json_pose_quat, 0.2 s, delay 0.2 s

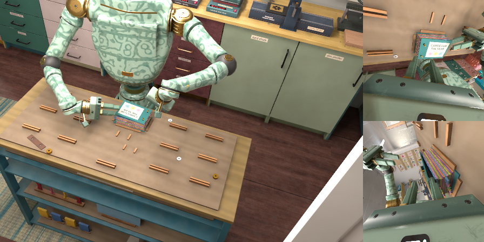R 383 6 87, -24 96 -16, -5 -18 -98, 32. L 412 179 170, -32 -37 -87, -16 -89 43, 30. Base. Camera 1431 346 1166, -70 -2 -72, -13 99 10
{"right": {"position": [0.383, 0.006, 0.087], "rotation": [0.639, -0.759, -0.062, 0.109], "gripper": 0.032}, "left": {"position": [0.412, 0.179, 0.170], "rotation": [0.209, 0.961, -0.114, -0.144], "gripper": 0.030}, "base": [0.000, 0.000, 0.000]}

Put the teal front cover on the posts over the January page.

{"right": {"position": [0.389, -0.020, 0.095]}}
